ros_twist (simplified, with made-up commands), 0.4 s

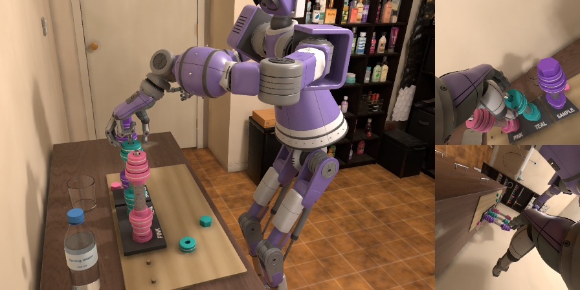R 329 -352 204, 94 30 -15, -30 95 0, 96, tips 15 -12 123, 21 106 124, 4 106 125, -13 107 122. L 580 195 261, 0 0 -100, -100 -1 0, 57, tips 15 -10 124, 24 -83 125, 7 -83 125, -10 -40 65. Base. Camera 666 1133 677, -30 -85 -42, -95 32 3

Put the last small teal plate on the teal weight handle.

right_twist: {linear: {x: 0.000, y: 0.000, z: 0.000}, angular: {x: 0.00, y: 0.00, z: 0.00}}
right_gripper: {position: 0.096}
right_thumb: {thumb_x: 0.000, thumb_y: 0.000, thumb_z: 0.000}
right_index: {index_x: 0.000, index_y: 0.000, index_z: 0.000}
right_middle: {middle_x: 0.000, middle_y: 0.000, middle_z: 0.000}
right_ring: {ring_x: 0.000, ring_y: 0.000, ring_z: 0.000}
left_twist: {linear: {x: -0.098, y: 0.040, z: 0.098}, angular: {x: 0.00, y: -0.01, z: 0.04}}
left_gripper: {position: 0.057}
left_thumb: {thumb_x: 0.000, thumb_y: 0.000, thumb_z: 0.000}
left_index: {index_x: 0.000, index_y: 0.000, index_z: 0.000}
left_middle: {middle_x: 0.000, middle_y: 0.000, middle_z: 0.000}
left_ring: {ring_x: 0.000, ring_y: 0.000, ring_z: 0.000}
cmd_vel: {linear: {x: 0.000, y: 0.000}, angular: {z: 0.000}}
